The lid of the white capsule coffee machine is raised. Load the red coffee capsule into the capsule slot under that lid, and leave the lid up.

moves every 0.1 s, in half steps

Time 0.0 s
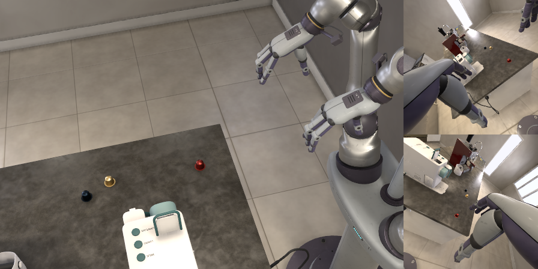C550 R550725492500600499401500485106t516488636i528615637m506616638r482616634 L572718431500600500599500514105t517512636i528385637m506384638r482384634

hold
Rm500498500
Rm500480500r501490502
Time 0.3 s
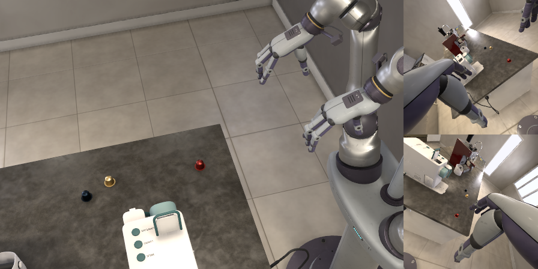C550 R550725492500600499401500485106t516488636i528615637m506614638r482616634 L572718431500600500599500514105t517512636i528385637m505384638r482384634

Rm500458495r504459498
Rm500436476r506431479
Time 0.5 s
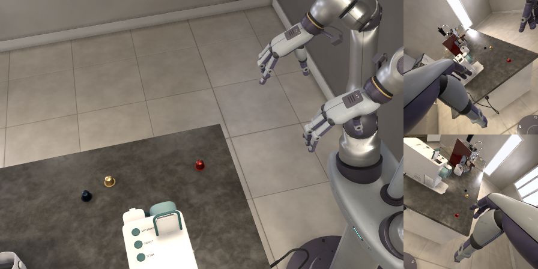C550 R550725492500600499401500485095t516488636i528615637m506584636r485588635 L572718431500600500599500514105t517512636i528385637m505384638r482384634

Rm500442461r505432459
Rr503460464
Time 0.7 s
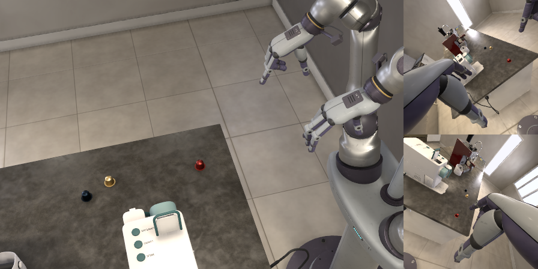C550 R550725492500600499401500485075t516488636i528615637m506543609r489540607 L572718431500600500599500514105t517512636i528385637m506384638r482384634

Rm500487482r501483474
Rr500495488
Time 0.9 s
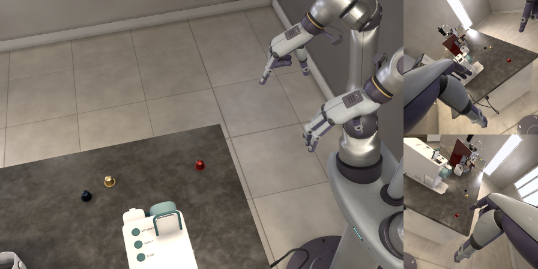C550 R550725492500600499401500485072t517488636i528615637m506537600r489532593 L572718431500600500599500514105t517512636i528385637m505384638r482384634

Ri500499500r500497493
R490510503497500499500t500506501i499494501
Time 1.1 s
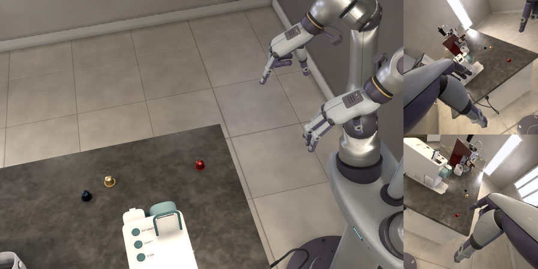C550 R550725492500600499401500485072t517488636i528614637m506537599r489531590 L572718431500600500599500514105t517512636i528385637m506384638r482384634

R476524506t500511501i499488501
R461540512493500499500t500512501i499486501r500500499
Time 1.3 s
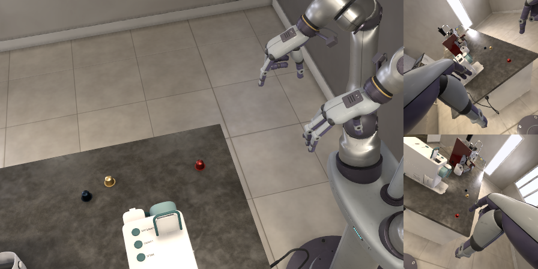C550 R548727493500600498401500485062t517494637i528608638m505537599r489531589 L572718432500600500599500514105t517512636i528385637m505384638r482384634

R450554514487500498500t500512500i499489500
R441566517482500496500t500512500i499490500
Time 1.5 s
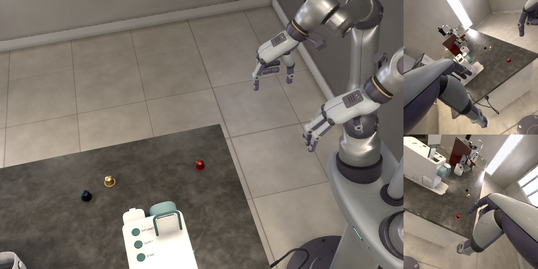C550 R541734494502600492401500485048t517503637i527598639m506537599r489531588 L572718431500600500599500514105t517512636i528385637m505384638r482384634

R432574517480500497500t500511500i499490500
R427578520477502496500t500512500i499490500
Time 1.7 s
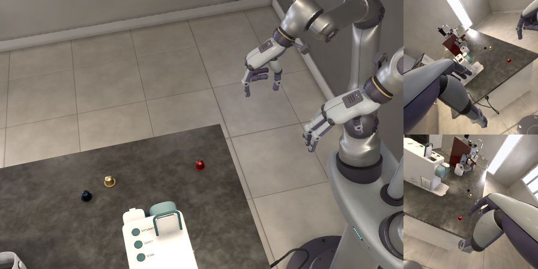C550 R534742496503599484401501485038t517510637i526592639m506537599r489531588 L572718431500600500599500514105t517512636i528385637m505384638r482384634

R427580520475502496500t500510500i499490500
R427584520472502495500t500509499i499492499m500499498r500499498
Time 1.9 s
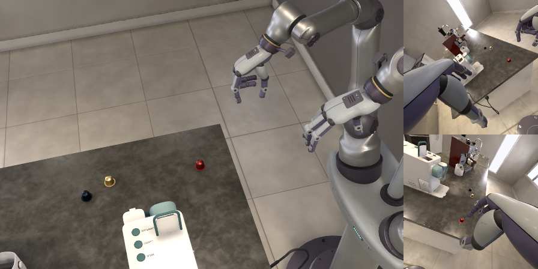C550 R526751498506597475401502485028t517517637i526586639m506537599r489531588 L572718431500600500599500514105t517512636i528385637m505384638r482384634

R428584519472502495500t500499500i500498500m500500499r500500501
R428586519470502496500t500498500i500498500r500500501
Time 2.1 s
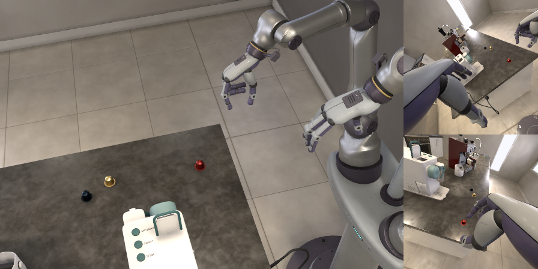C550 R518760499508593465401503485026t517517637i525584638m505536598r489530588 L572718431500600500599500514105t517512636i528385637m506384638r482384634

R428586519471502498500t501510499i499487498m500499498r500500498
R428584519473502497500t500502500i500500499m500500501r500501500
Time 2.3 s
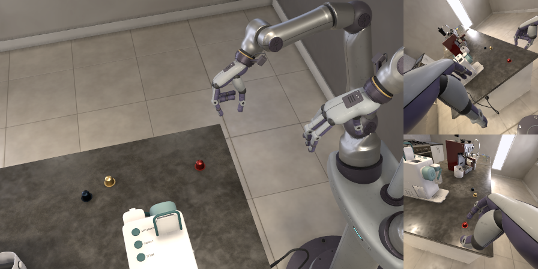C550 R511769501509589455401502485018t517522636i525577638m506536597r489531587 L572718431500600500599500514105t517512636i528385637m506384638r482384634

R428584519472502495500i500503500m500500501r500500501
R430586518475502496500i501507501r500500501
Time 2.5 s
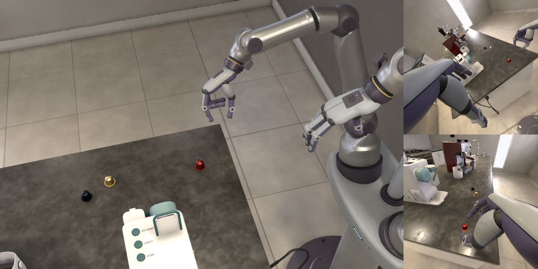C550 R503778502511583446401503486023t517520637i525582638m506536598r489531588 L572718431500600500599500514105t517512636i528385637m505384638r482384634

R431586515475500496500
R433586514477500496500
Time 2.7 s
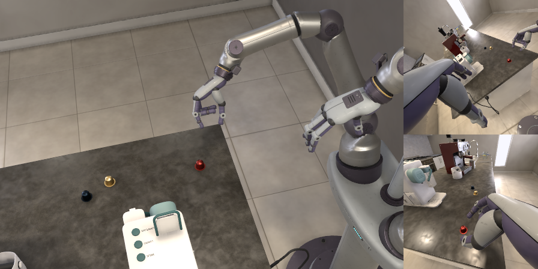C550 R497785503512579440401503485025t517519637i525583638m505536599r489531588 L572718431500600500599500514105t517512636i528385637m505384638r482384634

R436584513480502497500
R445578508486502499500
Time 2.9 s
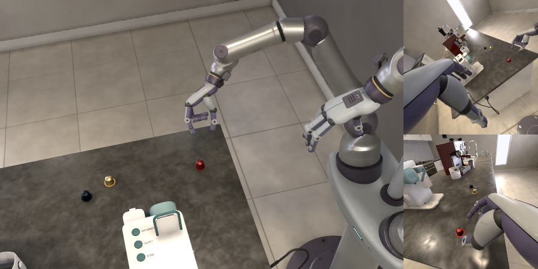C550 R490793504512575435401504485025t517519637i525583638m505536599r489531588 L572718431500600500599500514105t517512636i528385637m506384638r482384634

R455570505490500499500
R467554498
